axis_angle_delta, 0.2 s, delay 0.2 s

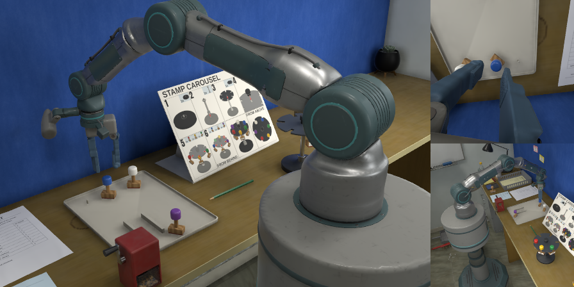R 723 204 107, -1 0 -100, 33 94 0, 37. Base. Camera -465 636 755, 74 -52 -43, -58 -81 -1

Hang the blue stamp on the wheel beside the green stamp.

position: -0.4 0.0 -3.7; rotation: -0.88 -0.47 0.00 0.6
base: 0.0 0.0 0.0
